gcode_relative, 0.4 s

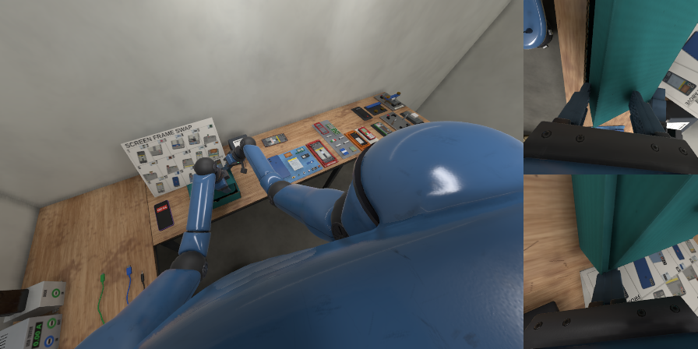R 664 -140 57, 25 54 -80, -19 84 51, 0. L 540 -93 116, 16 -22 -96, 98 -7 18, 60. Base. Camera 90 -35 835, 48 -28 -83, -50 -87 0

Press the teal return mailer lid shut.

T2 G91 G1 X-7.5 Y1.2 Z-11.6 A0.1 B0.5 C0.0 S67.7
